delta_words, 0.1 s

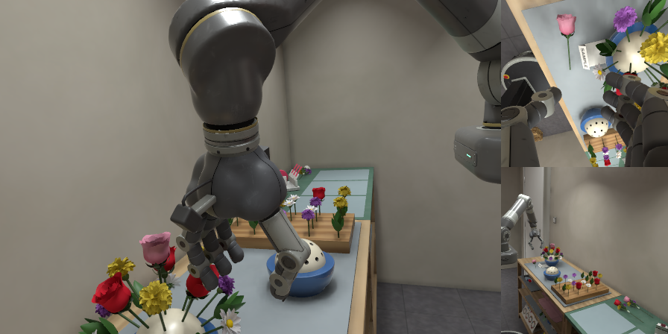R -23 206 426, 0 96 27, -83 -15 54, 64, tips 0 -48 176, 30 39 178, 0 39 178, -30 39 178. Base. Camera 426, -1 16 99, 100 9 0

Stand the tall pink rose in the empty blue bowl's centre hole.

R left 13 down 26 near 38 tipaway 1 tipleft 1 close 3t500505500i500501500m500501500r500501500 B500500500
